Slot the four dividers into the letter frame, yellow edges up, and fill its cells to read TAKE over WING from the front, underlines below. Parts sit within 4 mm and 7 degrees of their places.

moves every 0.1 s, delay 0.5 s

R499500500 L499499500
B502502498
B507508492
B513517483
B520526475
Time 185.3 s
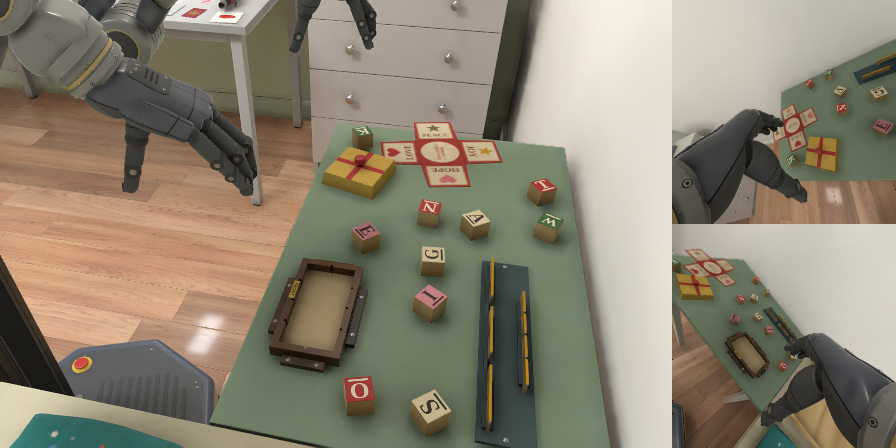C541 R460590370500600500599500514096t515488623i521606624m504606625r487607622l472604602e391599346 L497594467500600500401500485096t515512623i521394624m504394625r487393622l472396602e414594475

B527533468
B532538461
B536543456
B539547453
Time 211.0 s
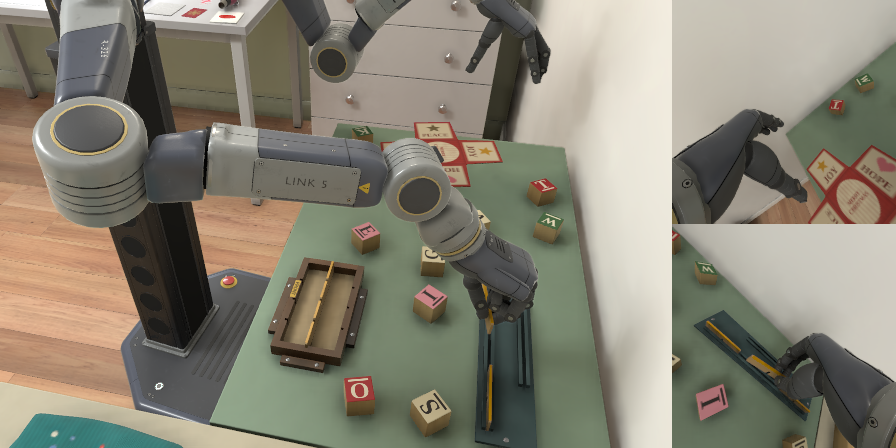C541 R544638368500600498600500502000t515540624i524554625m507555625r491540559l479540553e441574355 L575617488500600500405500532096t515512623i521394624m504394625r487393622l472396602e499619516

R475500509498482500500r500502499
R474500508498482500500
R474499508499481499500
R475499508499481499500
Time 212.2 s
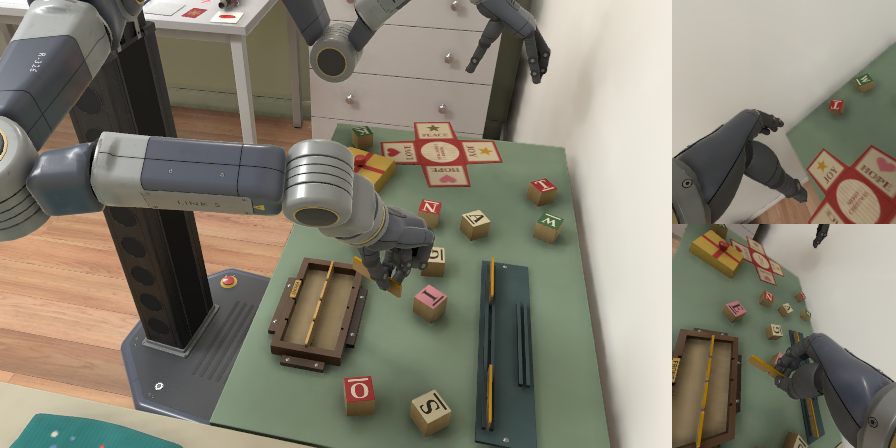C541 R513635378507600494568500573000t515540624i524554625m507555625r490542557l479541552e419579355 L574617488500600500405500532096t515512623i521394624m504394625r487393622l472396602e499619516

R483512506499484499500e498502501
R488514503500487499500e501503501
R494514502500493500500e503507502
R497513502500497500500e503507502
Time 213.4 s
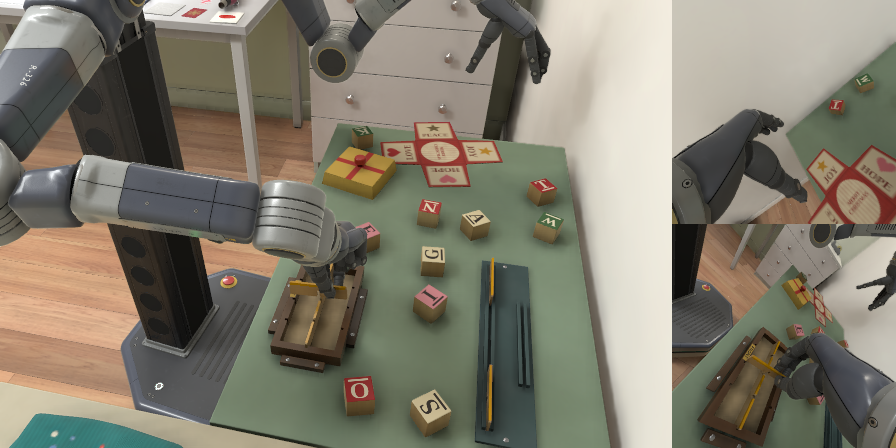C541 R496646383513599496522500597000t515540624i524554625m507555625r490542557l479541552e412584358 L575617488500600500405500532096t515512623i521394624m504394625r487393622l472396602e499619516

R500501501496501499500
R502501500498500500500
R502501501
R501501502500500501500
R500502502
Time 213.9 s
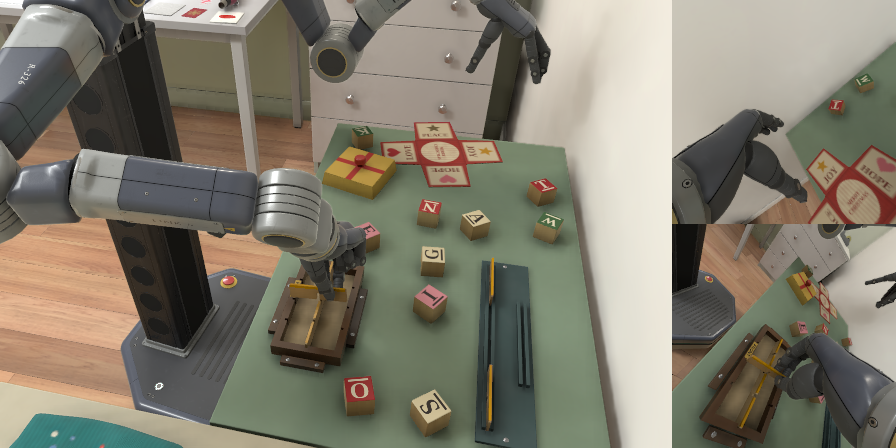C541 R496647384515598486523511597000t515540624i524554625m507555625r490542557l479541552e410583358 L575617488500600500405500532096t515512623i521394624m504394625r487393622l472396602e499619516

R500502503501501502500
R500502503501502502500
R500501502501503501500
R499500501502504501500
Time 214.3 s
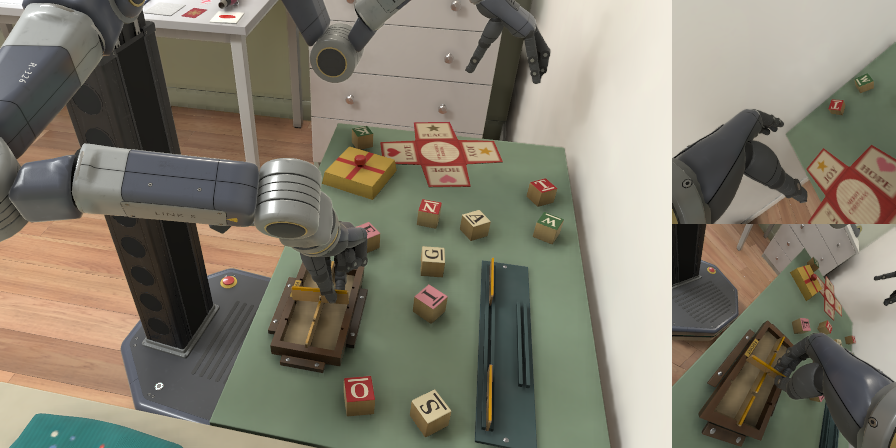C541 R497648383515597483524513596000t515540624i524554625m507555625r490542557l479541552e411583358 L575617488500600500405500532096t515512623i521394624m504394625r487393622l472396602e499619516

R499500499503503502500
R499501498504502503500
R499502499504500504500
R499502500503498505500
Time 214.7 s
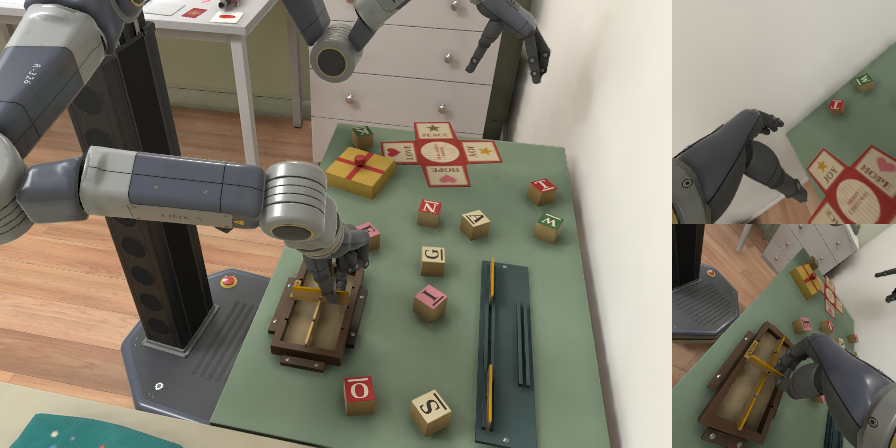C541 R497649384512598484525513596000t515540624i524554625m507555625r490542557l479541552e413583358 L574617488500600500405500532096t515512623i521394624m504394625r487393622l472396602e499619516

R500501501502496503500
R500501502502494502500
R500501503502492501500e511498498
R500501503503492500500
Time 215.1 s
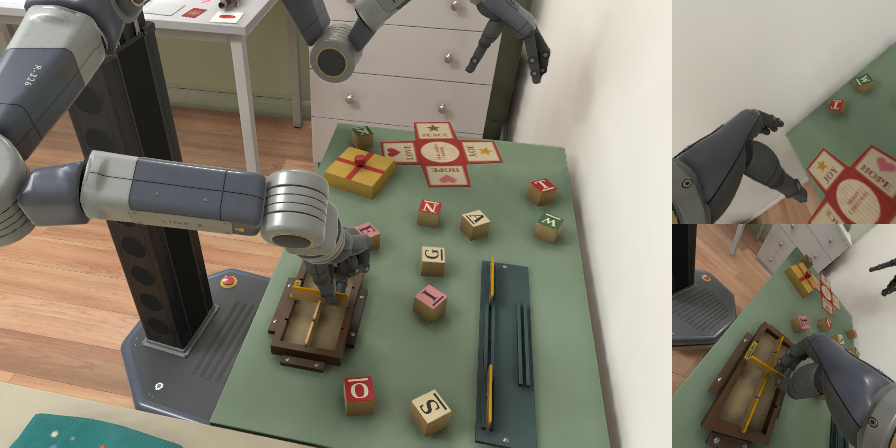C541 R497649384508599488529509595000t515540624i524554625m507555625r490542557l479541552e413584358 L574617488500600500405500532096t515512623i521394624m504394625r487393622l472396602e499619516

R499501500505496498500t500508497m500497499l500501500
R499500499507500497500
R499501497507503498500
R500502497506504499500
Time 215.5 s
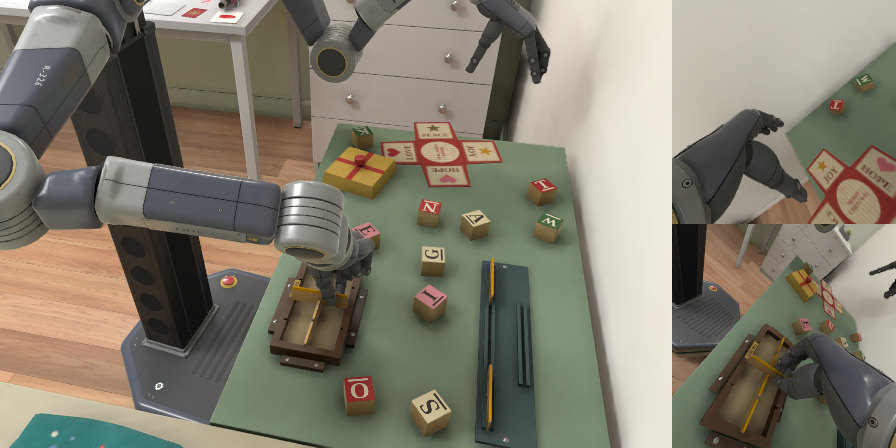C541 R497650384504600493523506597000t515540624i524554625m506554625r490542557l479541552e417584357 L575617489500600500405500532096t515512623i521394624m504394625r487393622l472396602e499619516

R500503499502503501500
R501502501498502503500
hold
hold
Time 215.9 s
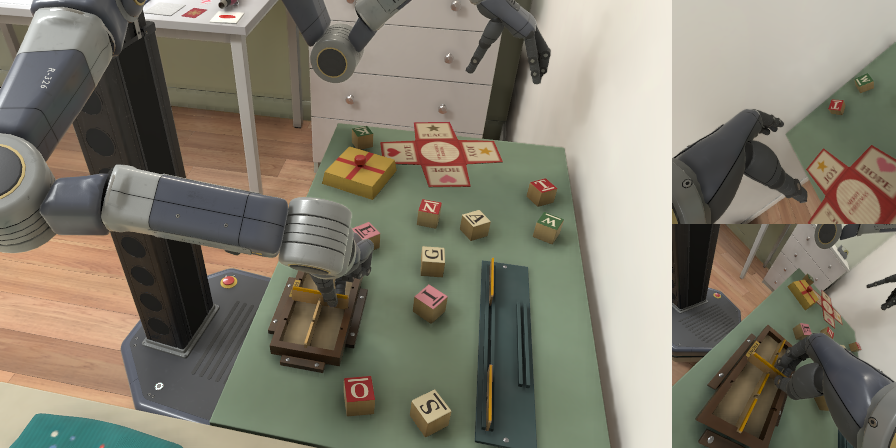C541 R497650384506600500517499599000t515540624i524554625m507554625r490543557l478542552e418586358 L575617488500600500405500532096t515512623i521394624m504394625r487393622l472396602e499619516

hold
R497502499499500500500
R495503498t500506498i499497499m499498499
R496502499499500501500t500502500i500499500m500499500
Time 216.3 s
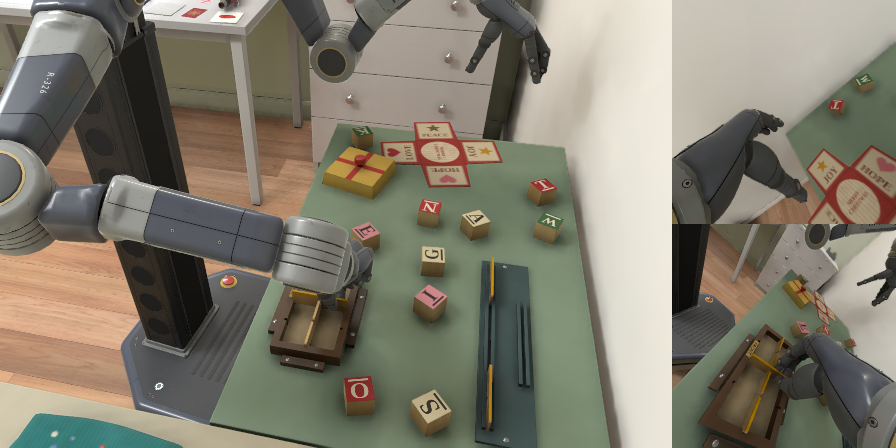C541 R497652383505600504522495598000t515540624i524554625m507555625r490543557l478542552e418588359 L574617488500600500405500532096t515512623i521394624m504394625r487393622l472396602e499619516

Rt500499500i500501500m500501500
Rt500498500i500502500m501502500
Rt500497500i500504500m500504500
Rt500496500i500505500m500505500
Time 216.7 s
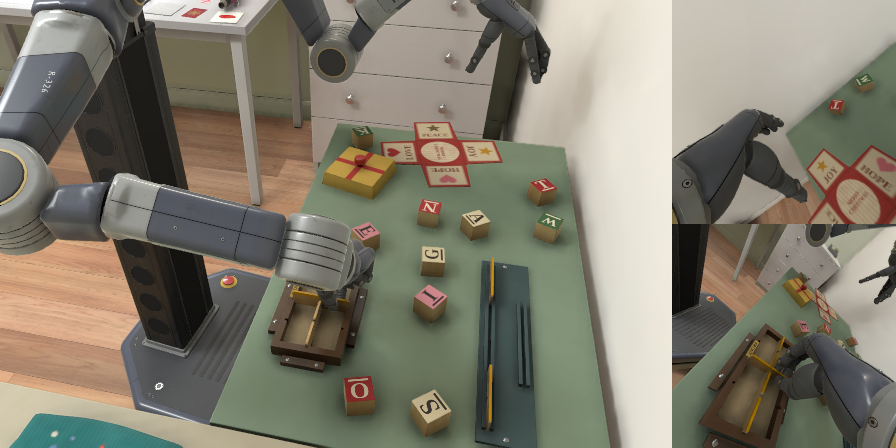C541 R497652383504600503522496598000t515540624i524554625m507555625r490543557l478542552e418587359 L574617488500600500405500532096t515512623i521394624m504394625r487393622l472396602e499619516

Rt500494500i500506500m500505500r500499502l500500502
Rm500504500r500498507l501498505
Rt500496500r500498506l500499503
Rr500499503l501497504
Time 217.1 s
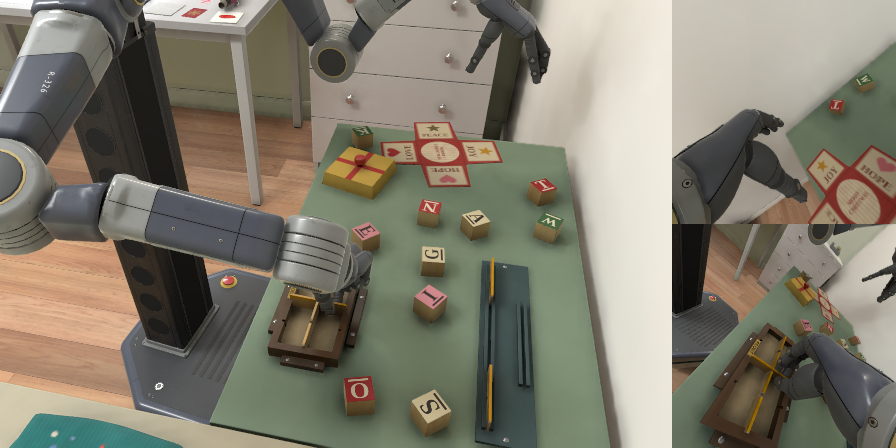C541 R496653382503600502522497598003t515538624i524556626m507556625r490543557l478542552e418587359 L575617488500600500405500532096t515512623i521394624m504394625r487393622l472396602e499619516

R499498501r500500502l501498503
R499493501i499500500r500500502
R499487500500501500500m499500500r500500502e499492497
R500481500500505500500r500500502l500500501e496489496
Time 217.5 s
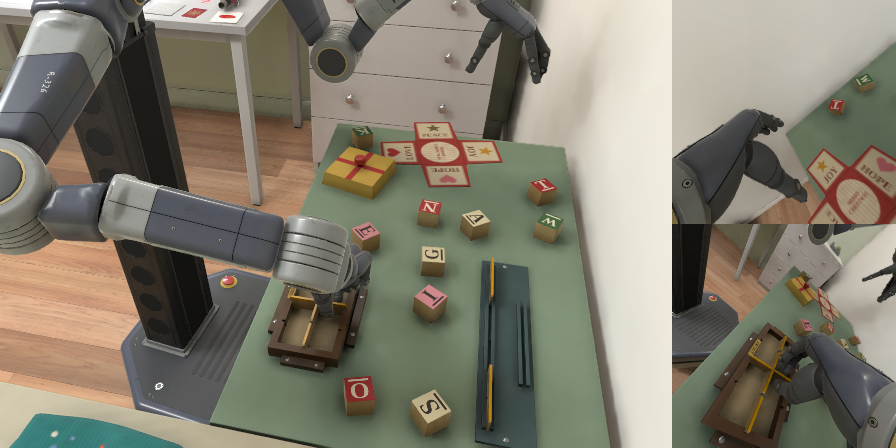C541 R496653382503600502522497598013t515533624i524562625m507562625r490541559l478541554e418587359 L574617488500600500405500532096t515512623i521394624m504394625r487393622l472396602e499619516

R502477499500509500500
R506477495500513500500l500501501
R511478491500516500500
R516483488500517500500
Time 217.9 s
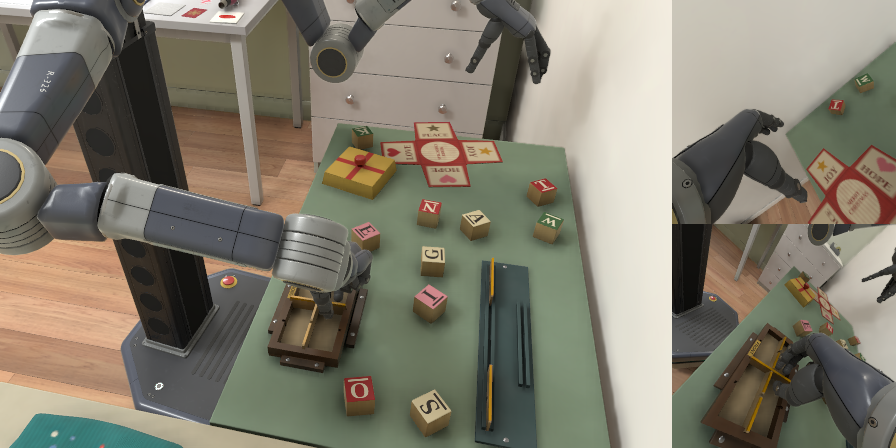C541 R496652382503600502522497598016t515531624i524563626m507563625r490540564l479538558e417587358 L575617488500600500405500532096t515512623i521394624m504394625r487393622l472396602e499619516

R519489485499518500500
R521494483499518500500e507494497
R521497484500518501500e509495497
R521499484500518500500e510497498
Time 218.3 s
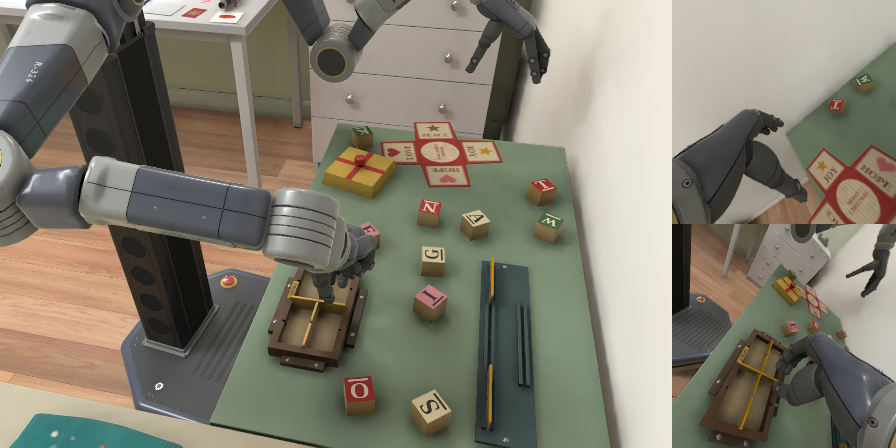C541 R497643381503600502534497594016t515531624i523563626m506563625r490540566l479538559e414583357 L574617488500600500405500532096t515512623i521394624m504394625r487393622l472396602e499619516

R521499483500518500500
R521499483500517500500
R521499483499517500500
R521499483499518500500
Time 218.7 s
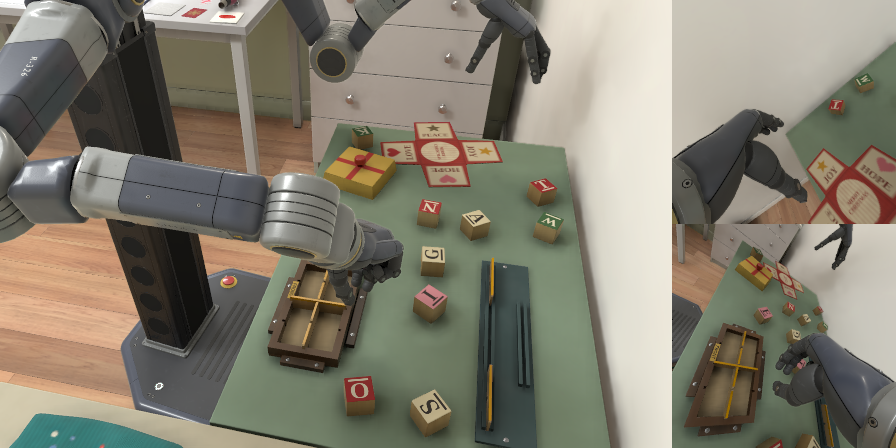C541 R506638374503600500558498581016t515531624i523563626m506563625r490540566l479539560e415580356 L575617488500600500405500532096t515512623i521394624m504394625r487393622l472396602e499619516

R521499483500518500500e514493497
R521499483500518500500
R521499483499518500500
R521499483499518500500
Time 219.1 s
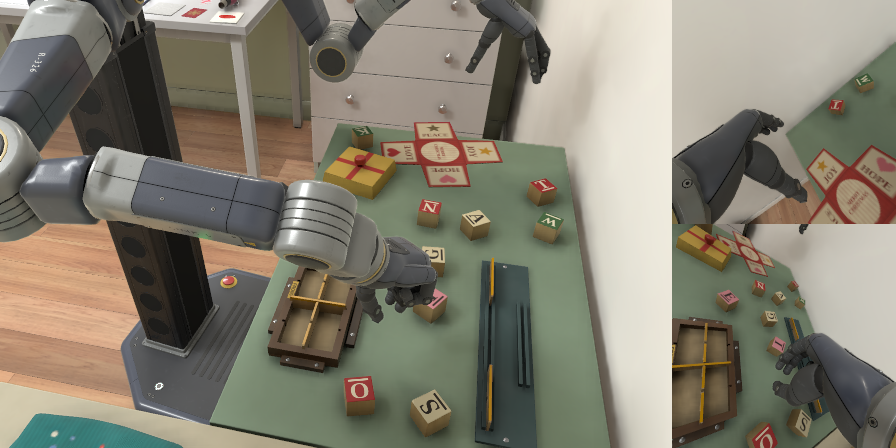C541 R516637365502600500580498560016t515531624i523563626m506563625r490540566l479539560e421579355 L574617488500600500405500532096t515512623i521394624m504394625r487393622l472396602e499619516

R521499484500517500500
R521500483500517500500
R521501483500518500500e522491500
R520504484500518500500
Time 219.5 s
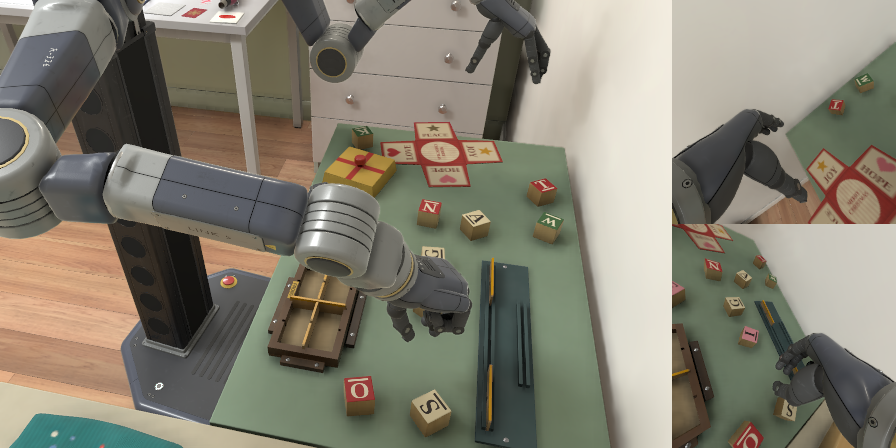C541 R526637357501600500593499536016t515531624i523563626m506563625r490540566l479539560e426576354 L575617488500600500405500532096t515512623i521394624m504394625r487393622l472396602e499619516

R518508485499517500500
R514512489499515500500
R509513493500513499500
R504513497500509499500
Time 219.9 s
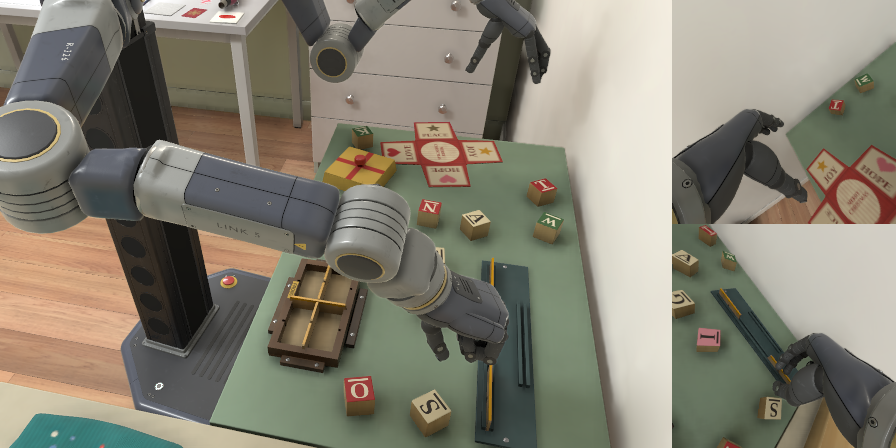C541 R535638349500600500600500510016t515531624i523563626m506563625r490540566l479539560e435574354 L575617488500600500405500532096t515512623i521394624m504394625r487393622l472396602e499619516

R500510500500505500500
R499505502
hold
hold
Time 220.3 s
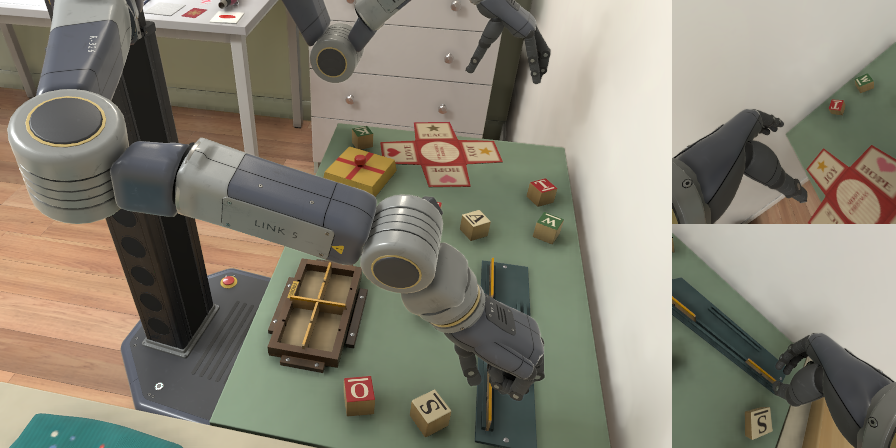C541 R543642342500600500599500485016t515531624i523563626m506563625r490540566l479539560e442573355 L575617488500600500405500532096t515512623i521394624m504394625r487393622l472396602e499619516

hold
R500505501
R500511501499501500500
R499513501e504505503
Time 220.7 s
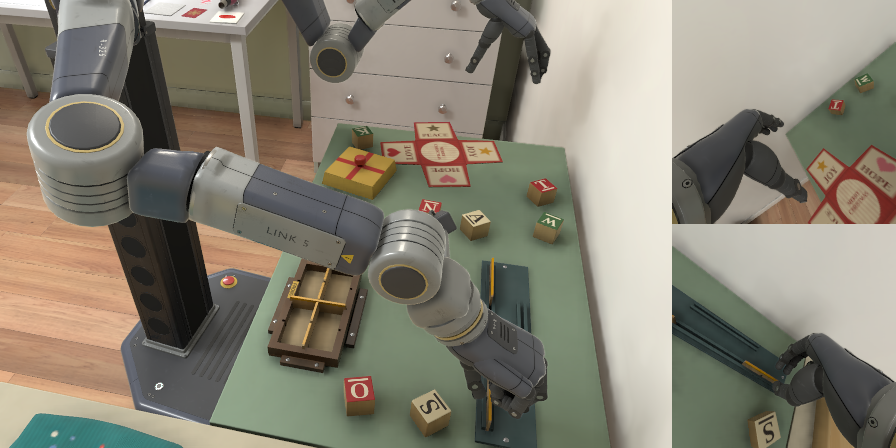C541 R544646342500600500598500479016t515531624i523563626m506563625r490540566l479539560e443575356 L574617488500600500405500532096t515512623i521394624m504394625r487393622l472396602e499619516

R499511501500500500500e504505503
R499508502e504504502
R500505501
R500502501
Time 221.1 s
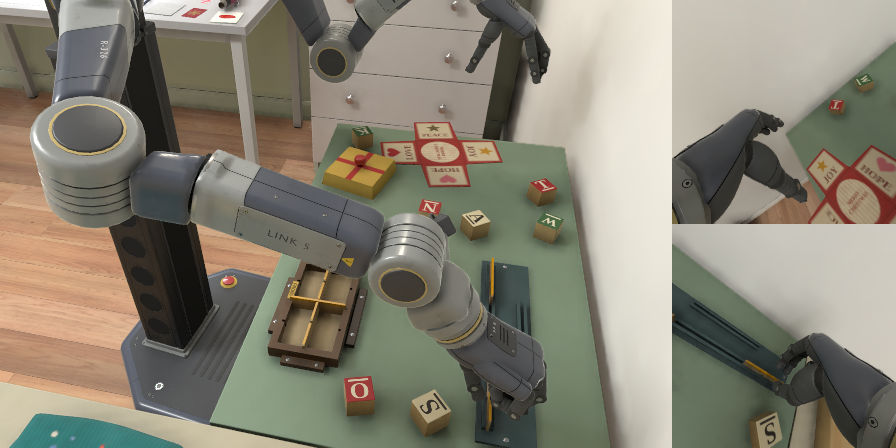C541 R544648342500600500598500479016t515531624i523563626m506563625r490540566l479539560e443575356 L574617488500600500405500532096t515512623i521394624m504394625r487393622l472396602e499619516

hold
hold
Rt500504500i500495500m500496500
Rt500505500m500495500
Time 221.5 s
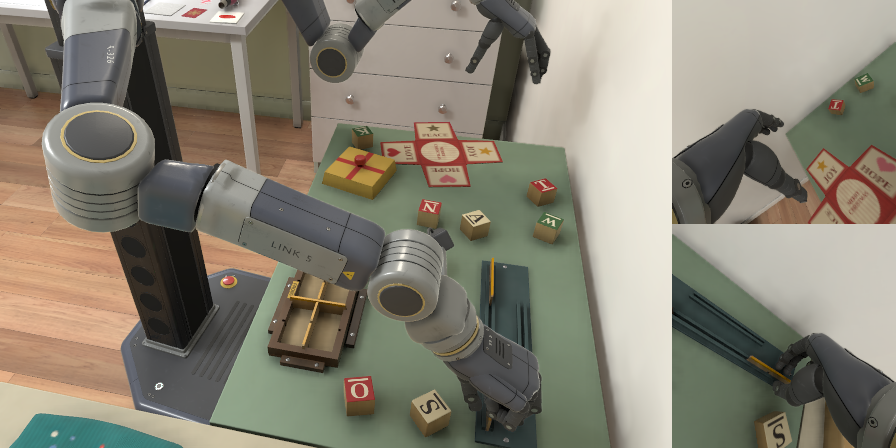C541 R544653342500600500598500478016t515531624i523563626m506563625r490540566l479539560e444577357 L574617488500600500405500532096t515512623i521394624m504394625r487393622l472396602e499619516

Ri500494500m500495500
Rt500504500i500494500m500495500
Rt500504500i500494500m500495500
Rt500504500i500494500m500495500
R499498501t500505500i500497499m500500499
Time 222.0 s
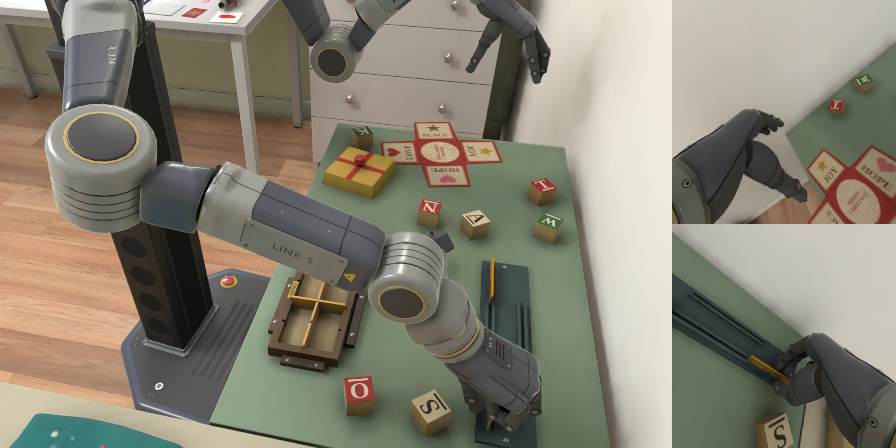C541 R544653342500600500598500478013t515533624i523560626m506561625r490540566l479539560e444578357 L575617488500600500405500532096t515512623i521394624m504394625r487393622l472396602e499619516

R498493501t501503498i499497498m500497498
R498485501t501508497i499495497m500495497r500500497l500500498
R498476501499503500500i499496498
R496472503499507500500i500498498m500498499r500500497l501500497
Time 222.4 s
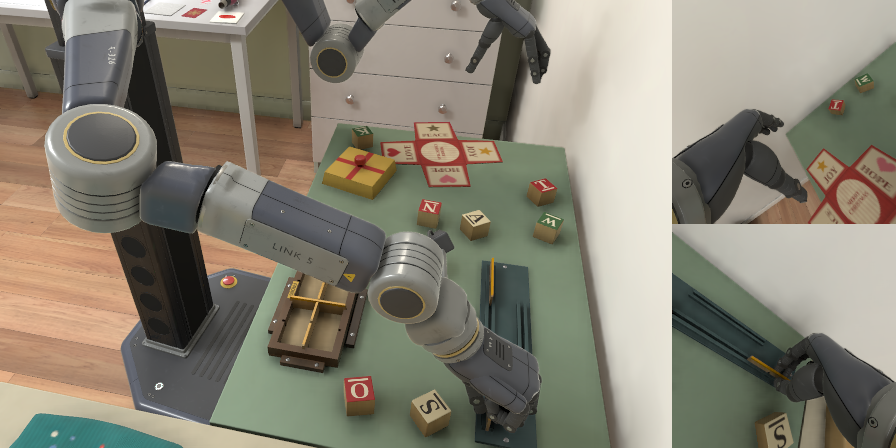C541 R544653342500600500598500478003t515537624i524554626m506556626r490540566l479539560e444578357 L575617488500600500405500532096t515512623i521394624m504394625r487393622l472396602e499619516

R491472506499512500500i500500499r500500497e494474493
R486475509499516501500i500501499r500500497l501501498
R480481512499518501500m500497498r500500497l500500498
R476488515499519501500
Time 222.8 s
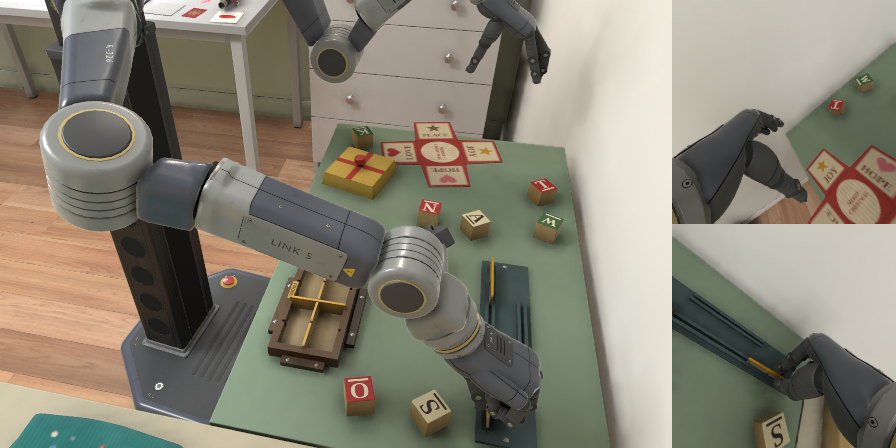C541 R544649342500600500597500478000t515537624i523550626m506553624r490540564l479539558e443574355 L575617488500600500405500532096t515512623i521394624m504394625r487393622l472396602e499619516

R474493515499519501500t502508497r500501497l500500498
R474497515499519501500
R474498515499519501500e495499499
R474499516499519501500i500500499r499501499l500501498e499500500
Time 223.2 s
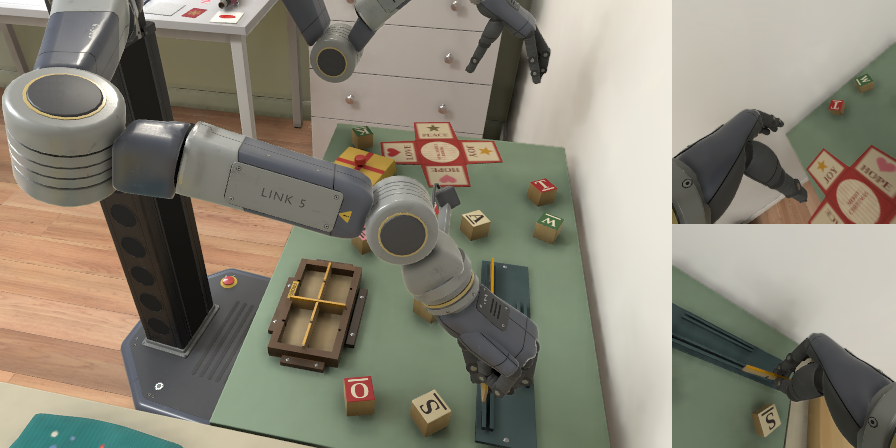C541 R540639344499600498593500462000t514537624i523550625m506554625r490540561l479540556e440566353 L574617488500600500405500532096t515512623i521394624m504394625r487393622l472396602e499619516

R474499516499519501500e500501500
R474500516500518502500
R473500516500518502500
R473500516500519502500
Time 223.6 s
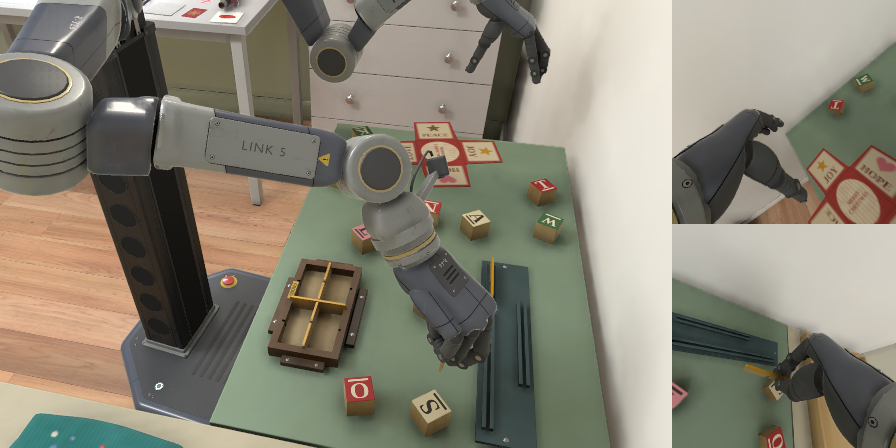C541 R529635350497600497578500438000t514538624i523550625m507554624r490541558l479540553e434563352 L574617488500600500405500532096t515512623i521394624m504394625r487393622l472396602e499619516

R474500516500519502500
R474500516500518502500e507505502
R473500516500518502500
R473500515500518502500
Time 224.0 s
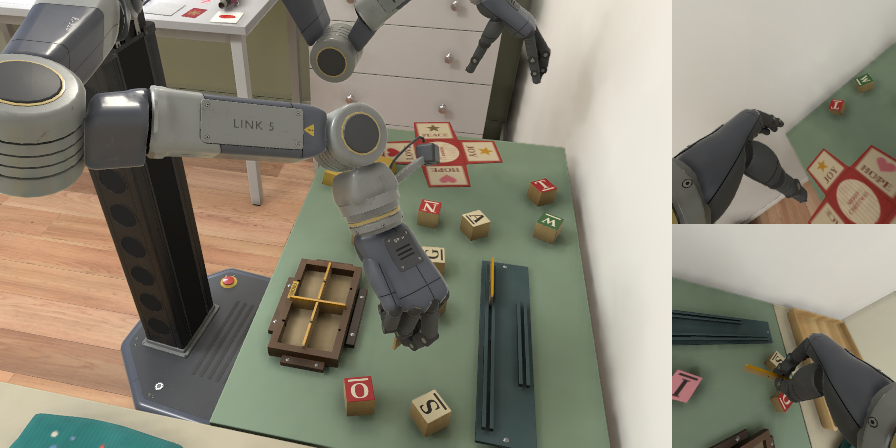C541 R516635357495600497555500416000t514538624i523550625m507554624r490542557l478541552e433564352 L574617488500600500405500532096t515512623i521394624m504394625r487393622l472396602e499619516

R474501516500518502500t503508498i500501500m499496499r500501499l500501500
R474502516500519503500e508510503
R474505515500519503500e509501501
R476509514500518502500e511496501
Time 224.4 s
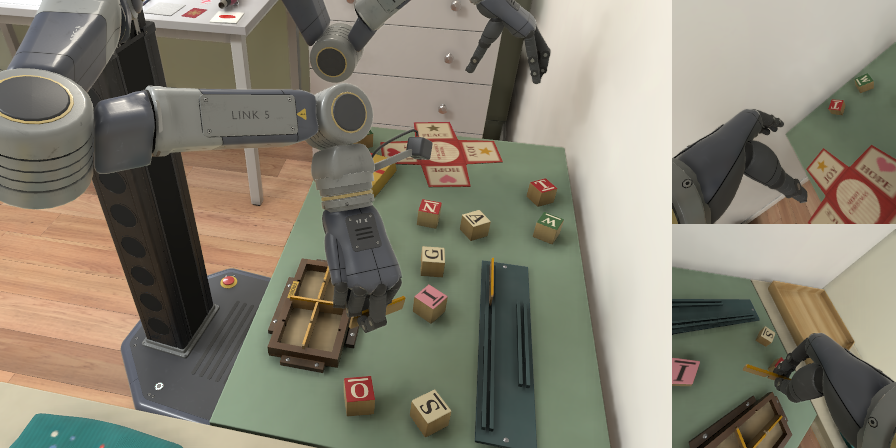C541 R505635364492600498529501404000t514538624i523550625m507554624r490542557l478541552e434568353 L575617488500600500405500532096t515512623i521394624m504394625r487393622l472396602e499619516

R481513510500516502500e511496501
R487516507501513501500e511497502
R493516504501508501500e510495501
R497513502e508499502
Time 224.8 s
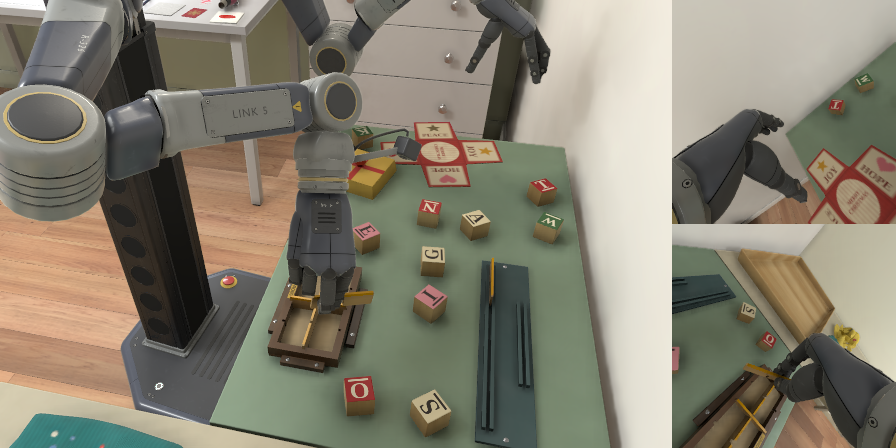C541 R495636370489599500504501400000t515537624i523550626m506553625r490543557l478541552e436571354 L574617488500600500405500532096t515512623i521394624m504394625r487393622l472396602e499619516

R499508501500501500500e503502501
R499504501
hold
hold
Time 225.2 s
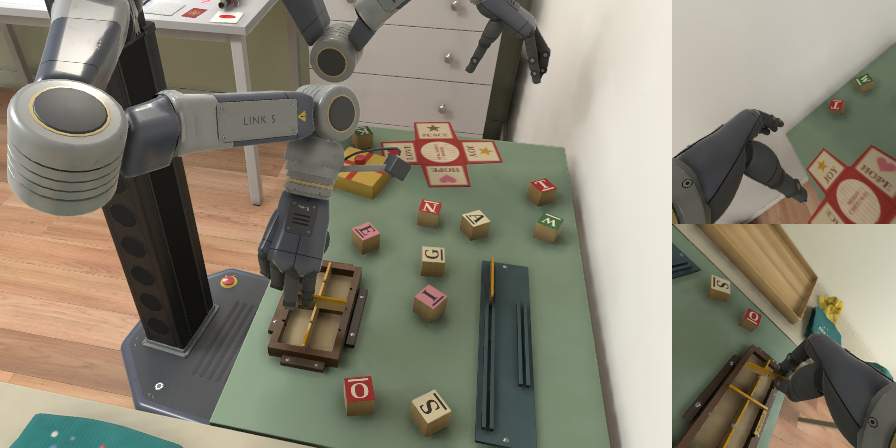C541 R486642375488599504479501402000t515537624i523550626m506553625r490543557l478542552e441569354 L575617489500600500405500532096t515512623i521394624m504394625r487393622l472396602e499619516

hold
R500500499502504499500
R500501498504508498500
R500502498504509498500
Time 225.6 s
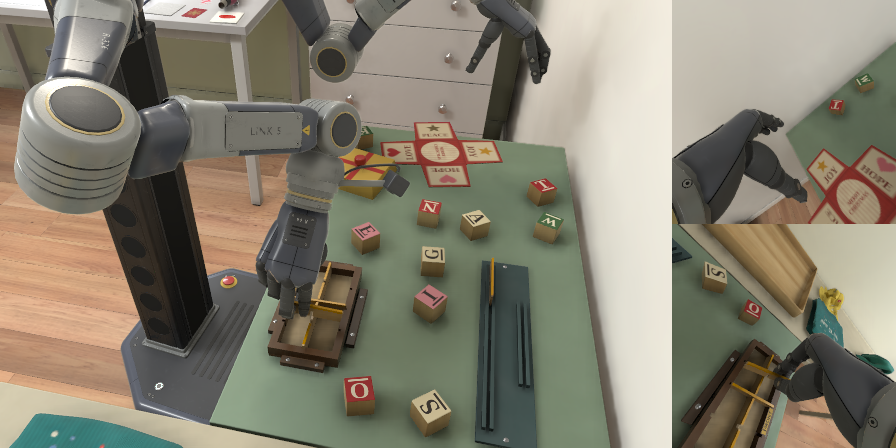C541 R486646375487599504477501403000t515537624i523550626m506553625r490543557l478542552e441570354 L575617488500600500405500532096t515512623i521394624m504394625r487393622l472396602e499619516

R499502499504509498500
R498501499504506499500
R498501500503502499500
R498501501
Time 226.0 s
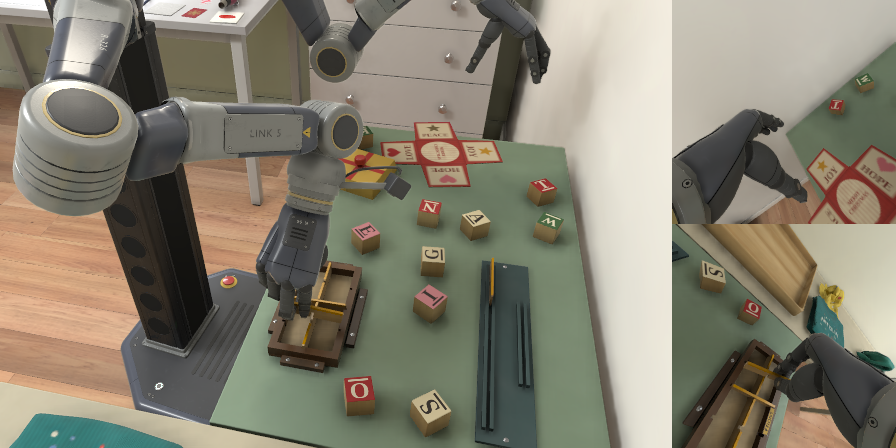C541 R486646375489599508471504404000t515537624i523550626m506553625r490543557l478542552e440571354 L575617489500600500405500532096t515512623i521394624m504394625r487393622l472396602e499619516

R497501501
R498501501
R499502500500500499500
R499502499499501498500
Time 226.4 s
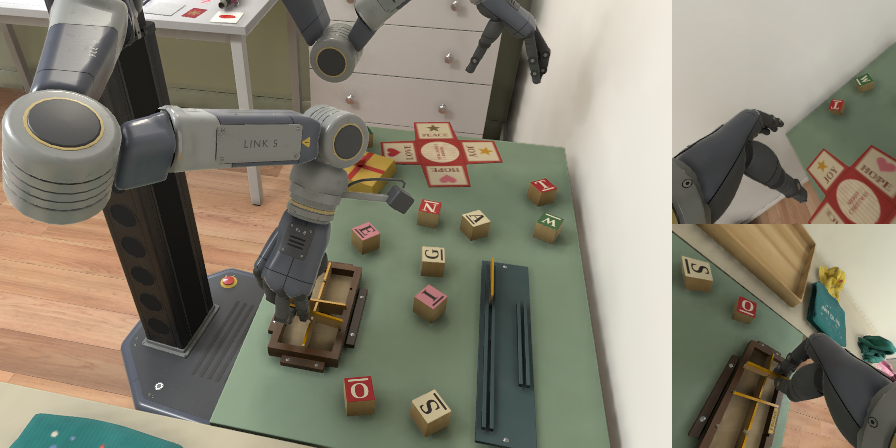C541 R486647374492599514463510408000t515537624i523550626m506553625r490543557l478542552e436573354 L575617488500600500405500532096t515512623i521394624m504394625r487393622l472396602e499619516

R498501498499502497500
R498501499499503498500
R499501501498503499500
R500501503496503498500
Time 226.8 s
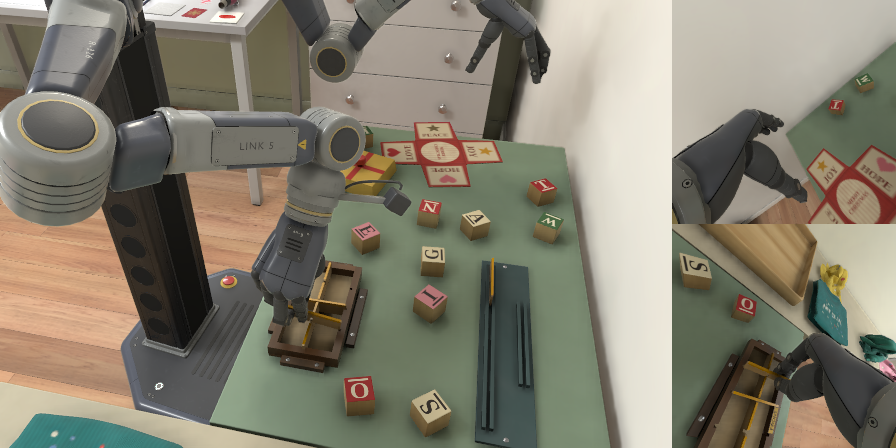C541 R485648374492599515463511408000t515537624i523550626m506553625r490543557l478542552e436573354 L575617488500600500405500532096t515512623i521394624m504394625r487393622l472396602e499619516

R500501504496502497500t502508498i501501500m500496498e506500501
R499501503496500496500
R499502502497498496500
R498502501498496497500
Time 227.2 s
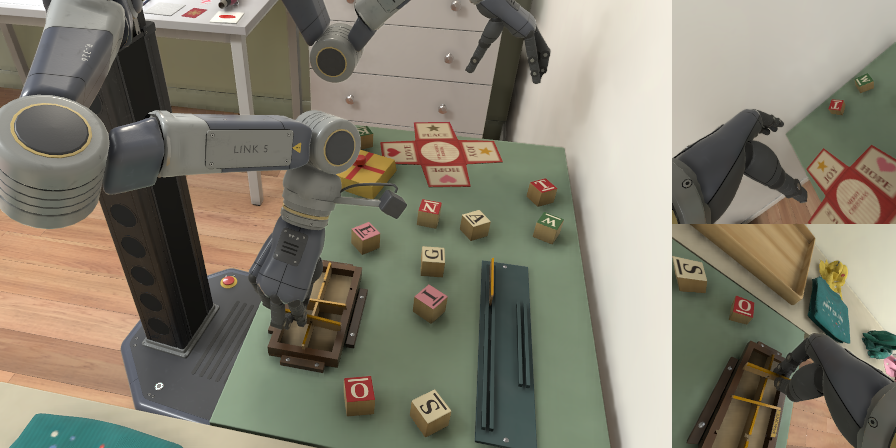C541 R485649374496599513460510409000t515537624i523550626m506553625r490543557l478542552e434574354 L574617488500600500405500532096t515512623i521394624m504394625r487393622l472396602e499619516

R499500500498494498500
R499499499498493499500
R499499499497493500500
R499500501494496501500
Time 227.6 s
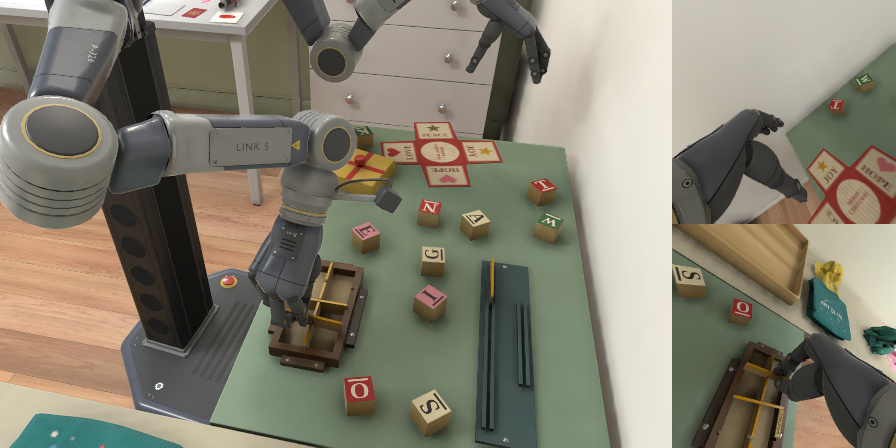C541 R485650374501600507460507409000t515537624i524550626m506553625r490543557l478542552e435574354 L575617489500600500405500532096t515512623i521394624m504394625r487393622l472396602e499619516

R500500503492500502500
R500501505492503502500
R498502505494504501500
R498503503498503499500
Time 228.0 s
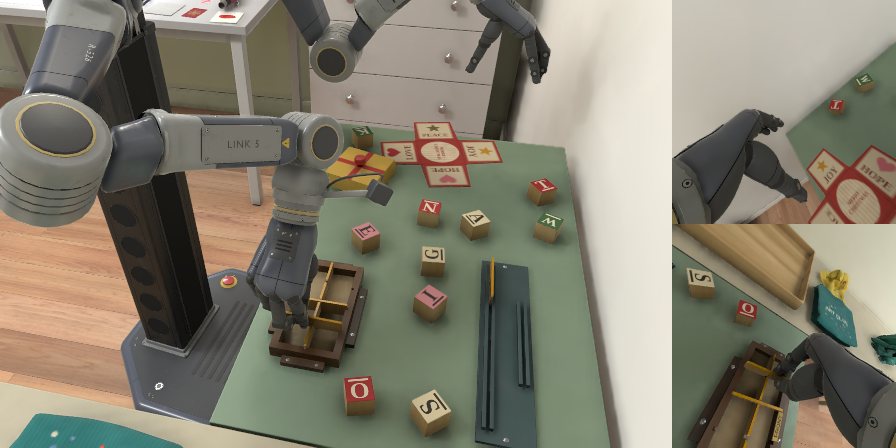C541 R485650374503600505468505405000t515538624i524551626m506553625r490543557l478542552e434573354 L574617488500600500405500532096t515512623i521394624m504394625r487393622l472396602e499619516

R498502501502502497500
R498501500
hold
hold
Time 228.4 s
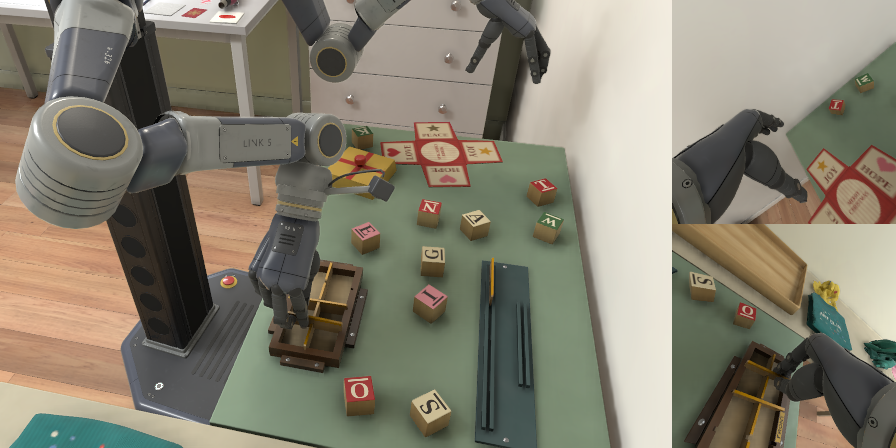C541 R485651375500600493467493406000t515537624i524551626m506553625r490543557l478542552e441576356 L575617489500600500405500532096t515512623i521394624m504394625r487393622l472396602e499619516

hold
hold
R502501502
R504503504501501499500t501506498m500497498
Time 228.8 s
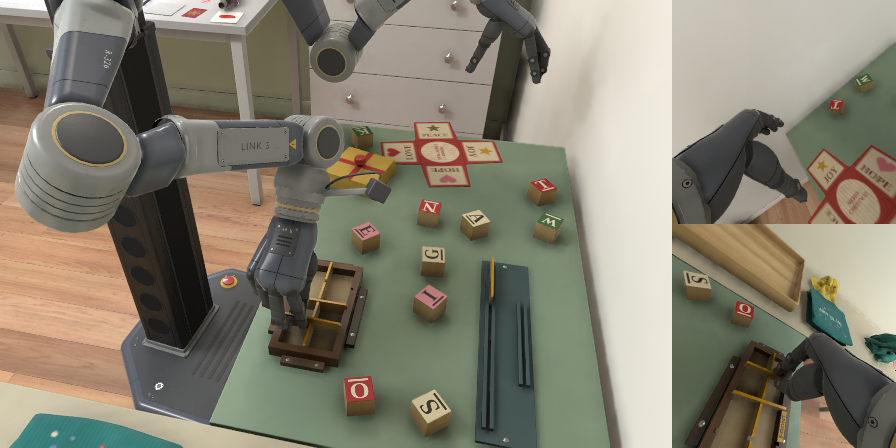C541 R485652375502600495465496406000t515537624i524551626m506553625r490543557l478542552e439577355 L574617488500600500405500532096t515512623i521394624m504394625r487393622l472396602e499619516

Rt500502499m500499499
Rt500499500m500501500
Rt500497500i500503501m500502500
Rt501497500i500504501m500503500
Rt501496500i500505501m500504500
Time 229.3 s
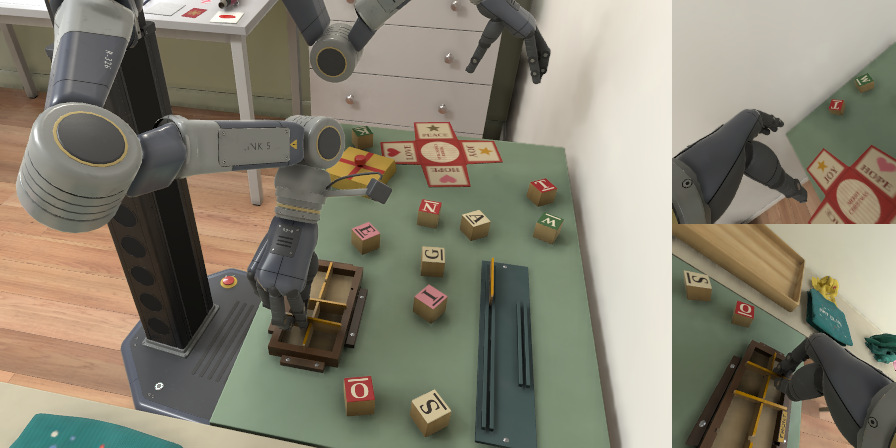C541 R485652375502600495465496406000t515538624i524551626m506553625r490543557l478542552e440577356 L574617488500600500405500532096t515512623i521394624m504394625r487393622l472396602e499619516

Rt500495500i500513499m500507500r500499502l500500502
Rt500497500i501514498r500498506l501498505
Ri500513499l500499503
Ri500502499l501497504
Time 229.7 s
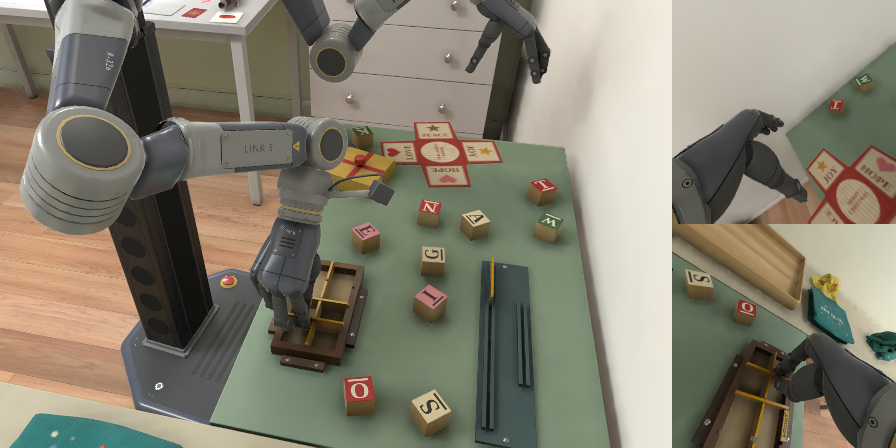C541 R486652375503600496464497407002t514536624i524551626m506555625r490543557l478542552e440578356 L574617488500600500405500532096t515512623i521394624m504394625r487393622l472396602e499619516

Ri500497500r500500502l501498503
R499493500i500496500r500500502l501499503e502494499
R500486501500499500500r500500502e501490497
R501481501500495500500r500500502e500487496
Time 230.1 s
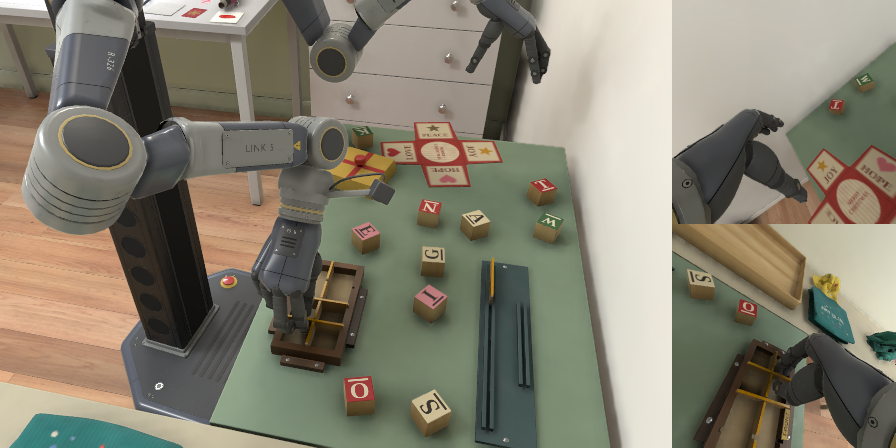C541 R486652376503600496465497407016t515531624i524563625m506562625r490541560l478540555e440578356 L575617489500600500405500532096t515512623i521394624m504394625r487393622l472396602e499619516

R502478501500491500500r500500502l500500501e499484496
R508477503500487500500
R515479505500484500500
R521484506501483501500
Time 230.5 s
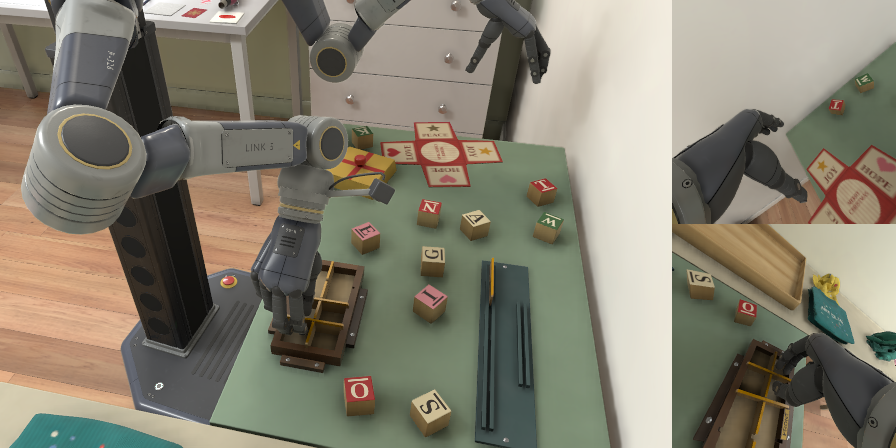C541 R486651376503600496464497407017t515531624i524563625m506562625r490541564l479538558e440577356 L575617489500600500405500532096t515512623i521394624m504394625r487393622l472396602e499619516

R525490506501482501500
R527494506500482500500e514487502
R527497507500482500500e515488503
R527499507500482500500
